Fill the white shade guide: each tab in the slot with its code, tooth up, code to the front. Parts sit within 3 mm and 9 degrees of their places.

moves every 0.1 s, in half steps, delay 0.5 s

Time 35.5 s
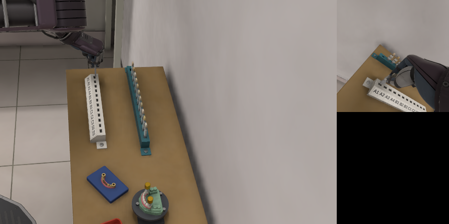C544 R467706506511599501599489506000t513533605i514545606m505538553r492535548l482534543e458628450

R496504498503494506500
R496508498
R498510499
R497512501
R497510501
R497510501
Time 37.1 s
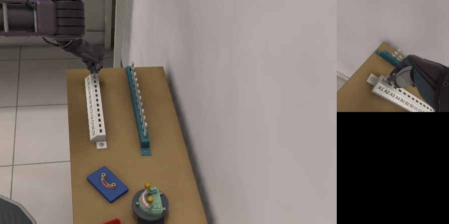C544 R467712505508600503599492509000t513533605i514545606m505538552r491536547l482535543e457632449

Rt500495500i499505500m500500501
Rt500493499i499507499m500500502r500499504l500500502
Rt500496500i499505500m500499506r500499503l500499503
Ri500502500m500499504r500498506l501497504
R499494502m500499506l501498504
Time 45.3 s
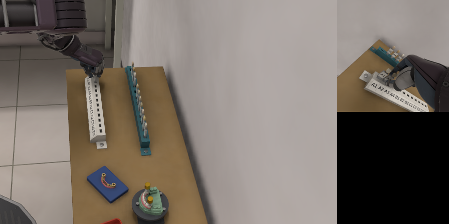C544 R468712501512599500599488506005t513527604i514552605m505537555r492535549l482534544e458629450

R550448481499496502500m500501501l500500501
R574468467502494501500m500501501r500500502l500500501
R589486456502494501500
R592496453500494500500m500501501
R588508458500494500500e517520437
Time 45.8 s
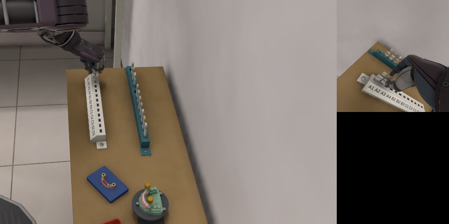C544 R469706500512599500599488506005t513526605i513553605m506535560r492534553l482532548e459624448

R581522466500494500500
R557538478
R526550493500498500500
R504548502
R496538503
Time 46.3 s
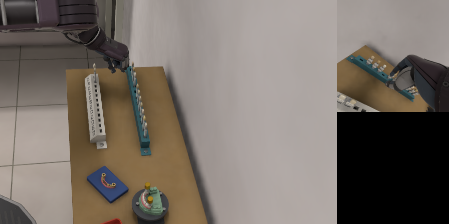C544 R488699492511599501599489511006t512526605i513553605m506536562r492534555l482532550e465616435

R497522501
hold
hold
hold
hold
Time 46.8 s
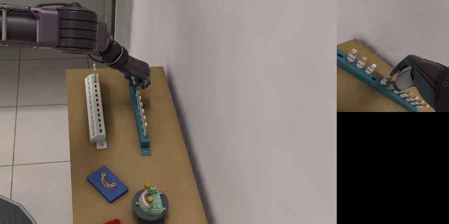C544 R500709487510599501599490514006t512526605i513553605m506537562r492534555l482532550e465626430

hold
Rt500505500i500496500
hold
Rt500505500
Rt500505500i500496500
Rt500505500i500496500
Rt500505500i500496500
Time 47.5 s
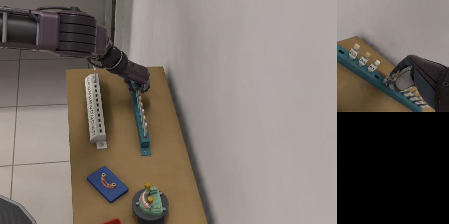C544 R500712487511599501599489514006t512526605i513553605m506537562r492534555l482532550e465628430

Rt500502499i500498499
Rt501506497i501494497m500500499r500500499
Rt501509496i501491496m500500497r500500497l500500498
Rl501500498
Rm500500497
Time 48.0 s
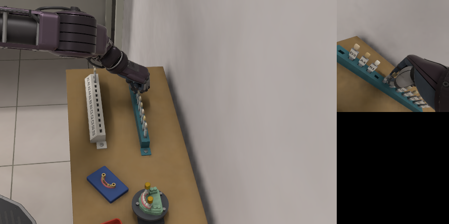C544 R500712487511599501599489514000t512533605i513548606m506537562r492534555l482532550e465628430

Rm500500497r500500498l501501498
R497492501r500500498
R497472501m500500497r500500498l500500498
R492450503
R476430503500502500500m500500498r500500498l500500498
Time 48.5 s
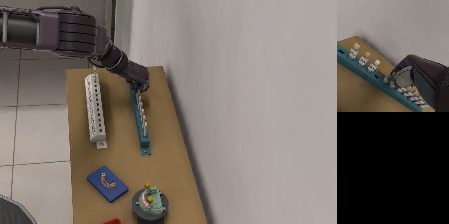C544 R500712487510599501599489514000t512534604i514547605m506537560r492534553l482532548e465628430

R455424508500504500500m500500498r500500498
R429438519500506500500
R410462530500506500500
R400490536498506499500m500501498r499501499l500501499
R404514536498506499500e480502568
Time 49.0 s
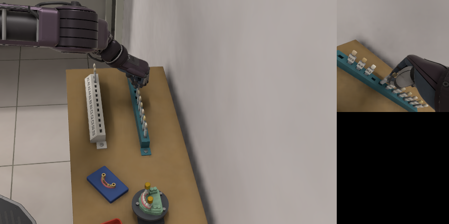C544 R500705487511599501599489513000t512534604i514547605m506537556r492534550l483533546e466624429

R419536525500506500500e478508568
R441546514
R466548505500502500500r500501499l500501499
R485540499
R494526499
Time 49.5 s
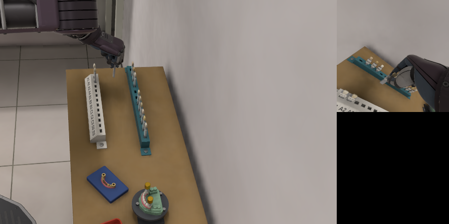C544 R480694493511599501599489509000t512534604i514547605m506538553r492534548l482534544e465616433

R497512501
R497504501
hold
hold
hold
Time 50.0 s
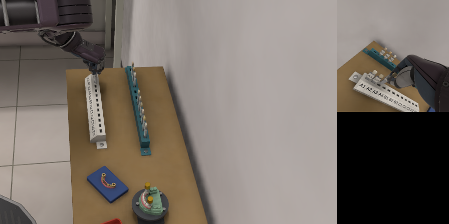C544 R469705496512599501599488506000t512534604i514547605m506538553r491536547l482535543e461622444

R498500499501498498500
R496504500502496496500
R494508499
R496510500
R497510501498498499500
R497510501
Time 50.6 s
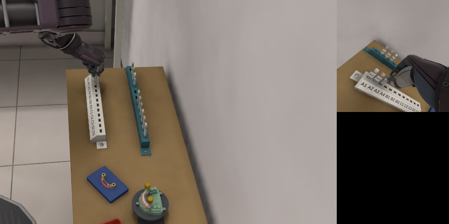C544 R469706496512599501599488506000t512534604i514547605m506538553r491536547l482535543e461624445

R497510501
R497510501
R498512499
R498512499
R497508501
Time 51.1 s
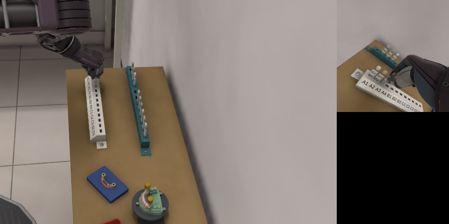C544 R469709495513599501599487508000t512534604i514547605m506538553r491536547l482535543e461625445

hold
hold
Rt502507498i501494498
Rt501503499i501497499
Rt500499500i500501500
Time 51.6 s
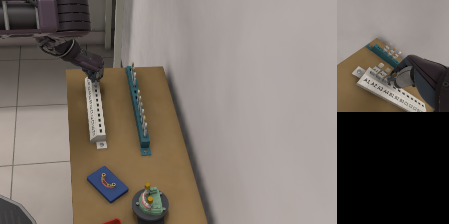C544 R469712495513599501599487509000t512534604i514547605m506538553r491536547l482535543e460628445

Rt500497500i500503500
Rt500496500i499504500
hold
Rt500496500i499501500m500500502r500500501l500500501
Rt500496500i500501500m500498504r500497503l501498502
Rm500499507r500499505l500498504
R497482501i500501500m500499503r500499503l500499503
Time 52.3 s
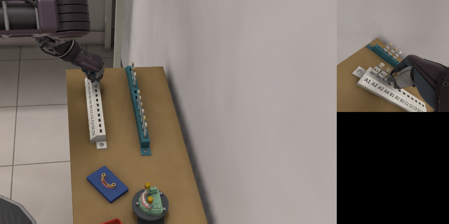C544 R469712495513599501599487509000t512532604i514549605m506538553r491536547l482535543e460628445

R499462502m500500502r500500502l500499503
R515444506m499500502r500500502l501500504
R538436513500498500500
R566450525501496503500r500500502l500500501
R587474537501494503500m500500502r500500502l500500501
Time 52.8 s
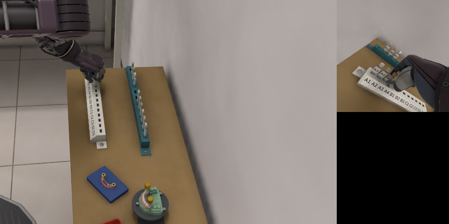C544 R469712495513599501599487509005t512527604i513552605m506537558r492534551l482533545e460628445

R598498542499494502500e499524497
R594514540499496502500m500500502r500500502e497556496
R568536525e493568505
R537554511500498500500m500500501e488560510
R512554504
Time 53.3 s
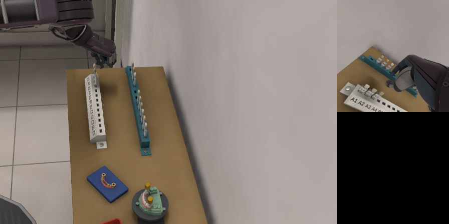C544 R479699499512599502599488511005t512527604i513552605m505537560r492534553l482533549e462618443

R499544502
R497524501
hold
hold
R497500501
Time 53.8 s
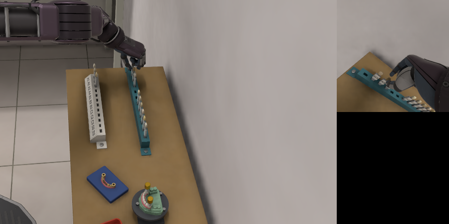C544 R497707506510600501599490513005t512527604i513552605m505536562r492534556l482533550e461629443

hold
Rt500503500i500498500
Rt500504500i500496500
hold
Rt500504500i500496500
Rt500504500i500496500
Rt500504500i500496500
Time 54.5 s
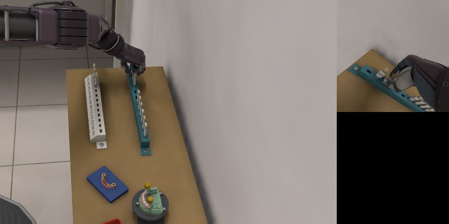C544 R497712506510599501599490514005t512527604i513552605m505536562r492534556l482533550e459634445

Rt500504500i500496500
Rt501503499i501497499
Rt501507497i501492497m500500498r500500498l500500498
Rt501508496i501491496m500500497l501500498
Rt501510497i502491497r500500497
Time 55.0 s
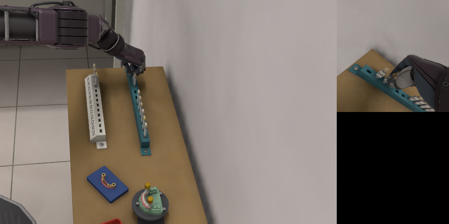C544 R497712506510599501599490514000t512531604i513548605m505536562r492534556l482533550e459634445

Rm500500497l501500498
Rm500500497r500500498
R496482498t501509497r500500498l500500498
R496460498m500500497r500500498l500500498
R487438495
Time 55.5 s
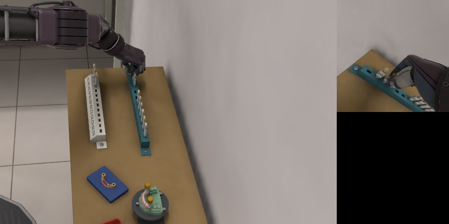C544 R497712506510599501599490514000t513533604i514545605m505536561r492534554l482533549e459634445

R472424490500502500500t501508497i500490496m500500498r500500498l500500498
R448430475500506500500m500500498r500500498
R427448459500508500500
R416478449498508499500e509470478
R415506446498506499500i502492497m500501499r500501499l500501499
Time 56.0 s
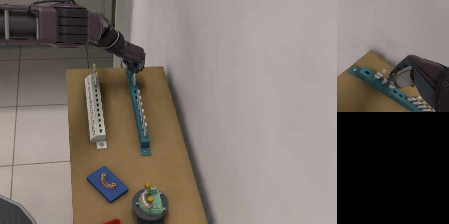C544 R497708506510599501599490513000t513534604i515546606m505537556r492534551l482533546e460631444

R427530455500506500500e496480516
R442546468e491492529
R463550485e490518524
R478548495497502501500r500501499l500501499
R490532497
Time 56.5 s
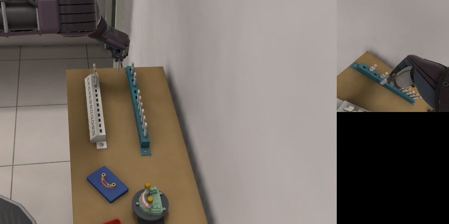C544 R483694498511599501599489509000t512533604i514545605m505537554r492533549l482533544e464619437

R495518497
R497504501
Rt502509497r499501499
hold
hold
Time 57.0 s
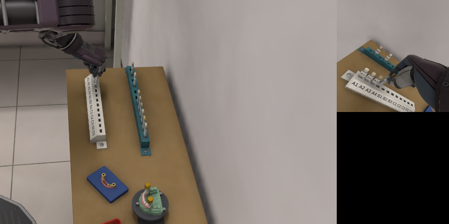C544 R470704491512599501599488506000t513533604i515545605m505538553r492534548l482534543e463621440

hold
R497500501499504497500
R496504500500508496500
R495508502
R497510501
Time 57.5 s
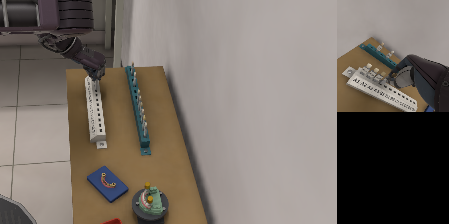C544 R470706491511599500599489506000t513533604i515545605m505538553r491536547l482535542e462623441

R498512499
R498512499
R497512501
R497510501
R497510501
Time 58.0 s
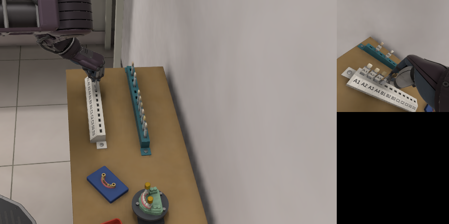C544 R470707491513599500599487502000t513533604i515545605m505538553r491536547l482535542e462624442

R497508501
hold
R497502501
hold
Rt503509497
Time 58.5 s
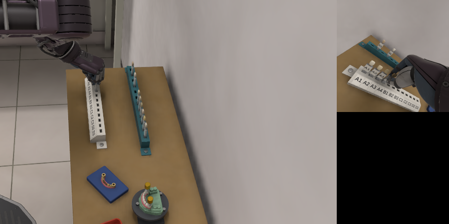C544 R470710491513599500599487502000t513533604i515545605m505538553r491536547l482535542e461627443

Rt502505498i500495498
Rt500501500i500499500
Rt500498500i500502500
Rt500496500i500504500
Rt500494500i500506500m500500502r500500501l500500501
Rt500494500i499505500m500499504r500499503l500499503
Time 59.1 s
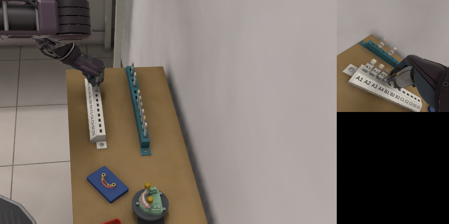C544 R470712491513599500599487502000t513533604i515546605m505538553r491536547l482535542e461628443

Rt500496500m500500505r500498506l501498505
Ri499501500m500500505r500500504l500499503
R497488501i499500500r500500502
R497470501r500500502l501499502
R510452503m500500502l501499503
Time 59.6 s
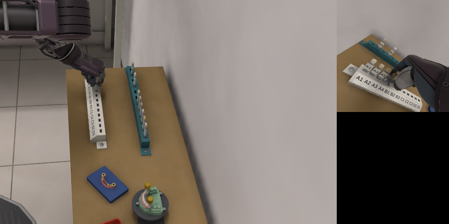C544 R470712491513599500599487502003t513529604i515551606m505538554r491536547l481535543e461628443

R529440509500496500500
R554444517499492502500r500500502
R580464528499490502500m500500501l500500501
R597490535501490503500
R599508536501488503500e503538486
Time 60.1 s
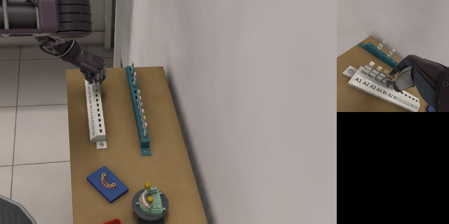C544 R470708491513599500599487503006t513526604i513553606m505537560r491534552l482533548e461626442

R581528527501490503500m500499501e499560488
R548550512500494500500e493562501
R520556506
R503548504
R497530501
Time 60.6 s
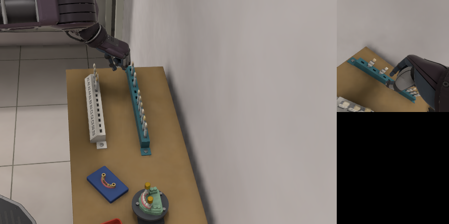C544 R488699497511599501599489510006t513526604i513552606m505537561r491534555l482532550e463618439

R496514500
hold
hold
hold
Rt500504500i501494500
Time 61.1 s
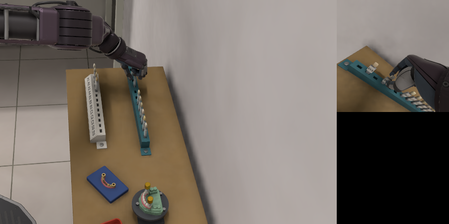C544 R498710500510599501599490514006t513526604i513552606m505536562r491534555l482532550e462631440

hold
Rt500504500i501494500
Rt499504500i500494499
Rt499504500i500495499
Rt500504500
Rt501503499i501496499
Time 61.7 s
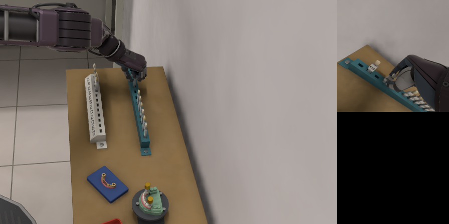C544 R498712500511599501599489514003t513527604i513550606m505536562r491534555l482532550e461632440

Rt501508497i501492497m500500498r500500498l501501498
Ri502491496m500500497
Rt501509497i502490497r500500498
R497490501m500500497r500500498l501500498
R497472501m500500497r500500498
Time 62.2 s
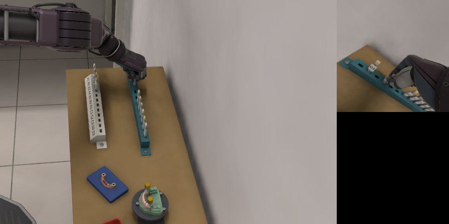C544 R498712500511599501599489514000t512531605i514545606m505536562r491534555l482532550e461632440

R494450499t501509497r500500498l500500498
R479430493500502500500m500500497r500500498l500500498
R461426484500504500500
R437438469500506500500m500500497r500500498l500500498
R420462458500506500500e509460478
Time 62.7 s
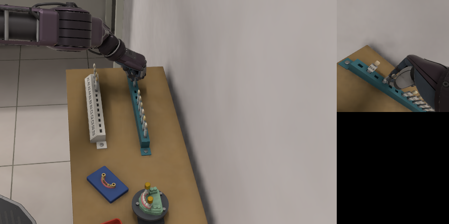C544 R498710500511599501598489514000t513531604i515543606m505536559r491534552l483533547e461632440

R412492452500506500500e505468491
R419518453500508500500t502510497i500492497m500501499r500501498l500501499e500492500
R433538465
R450550478
R471548491497502501500
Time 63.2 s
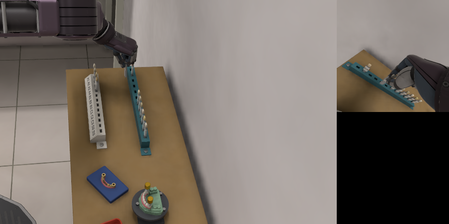C544 R488695495511599501599489511000t513531604i515543606m505536555r492534549l482533545e465620434

R486538497
R493524501
R496512500
hold
hold
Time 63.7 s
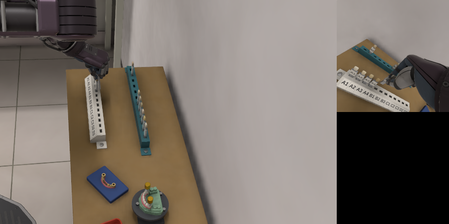C544 R472702486511599501599489507000t513530605i514542605m505537553r492535547l482534543e465620433

hold
R499498502502500501500
R499498502502500505500
R501500503503500511500
R502500501502500513500
R502502501503500511500i501494498m500501499r500501499l500501499
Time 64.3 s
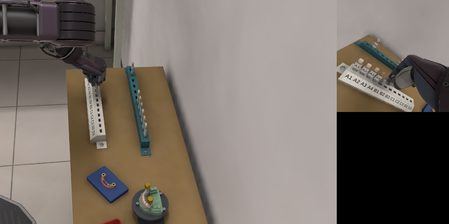C544 R471706486511599500599489506000t513530605i514542605m505537553r492535547l482534543e464624435

R500506500502500505500
R498510499
R497512501
R497512501
R497510501
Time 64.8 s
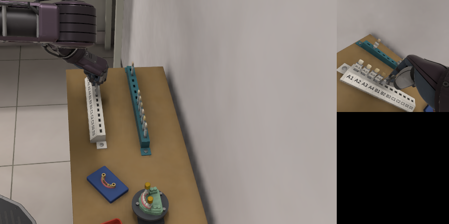C544 R471707486505600502600495506000t513530605i514542605m505537553r492535547l482534543e465624432

R497510501
R497510501
R497510501
hold
hold
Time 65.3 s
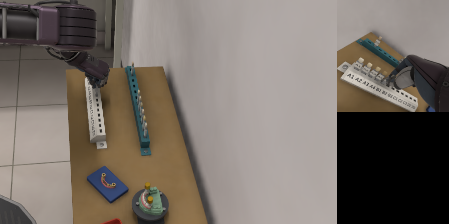C544 R472709486502600503600498506000t513530605i514542605m505538552r492536547l481535542e465625432

hold
Rt502506498i501497499
Rt500501500i500499500
Rt500498500i500502501
Rt500496500i499504501
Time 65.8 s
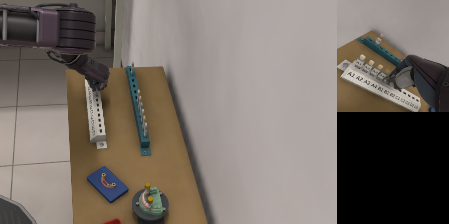C544 R472712486502600503600497506000t513530605i514542605m505538552r492536547l481535542e465627432

Rt500493500i498511500m500499502r500500501l500500501
Rm500499505r500499503l500499503
Rt500499500i499507499m500499503r500498506l501498505
Rt500502500i500502500m500499506r500499504l500499503
R497490501m500500504l501498503
R497470501r500500502l501499502
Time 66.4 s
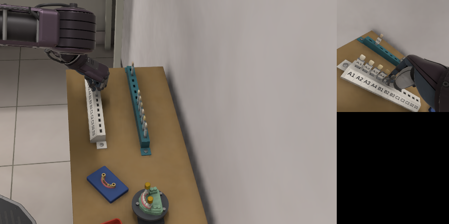C544 R472712486502600503600497506001t513528605i514545606m505538552r492536547l481535542e465627432

R509452500m500500502l501499502
R532440499499496497500m500500502
R557444494498494495500r500500502l500500501
R584464486497494492500m500500502l500500501
R600490478497494492500
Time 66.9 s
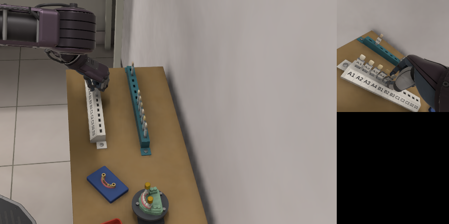C544 R472711486502600503600497506007t513525605i513553606m506536559r492534552l482533547e465627432

R602510479499492493500
R584528486499492493500e501530480
R550548495e497548496
R520554501500498496500e495552506
R501546503
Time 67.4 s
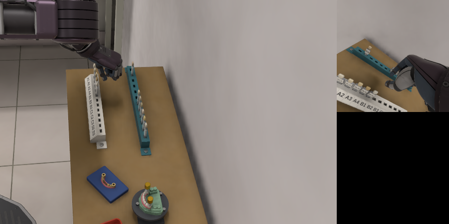C544 R483699484506600502599494509006t513525605i513553606m506537562r492534554l482532549e467617426

R497530501
R496514500
R497504501
hold
hold
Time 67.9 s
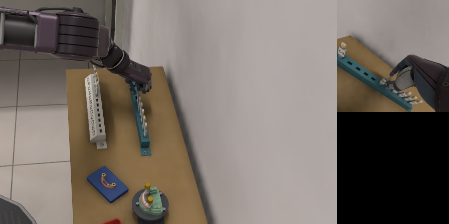C544 R502707481510600502599490514006t513525605i513553606m506537563r492534555l482532550e467624423

hold
Rt500507500i501494500
Ri501493500
Rt500507499i501493499
R497498501t500507499i500493499
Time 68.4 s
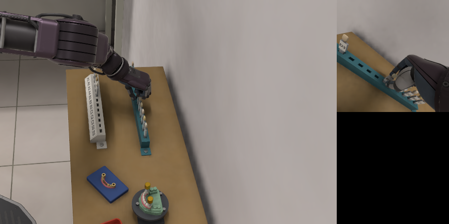C544 R502712481511599502598489514006t513525605i513553606m506537563r492534555l482532550e466628424

Rt500505498i500495498
Rt501509497i501491497m500500498r500500498l500501499
R497496501t501510497i502490496m500500497l501500498
R497480501r500500498
R496460500m500500497r500500498l501500498
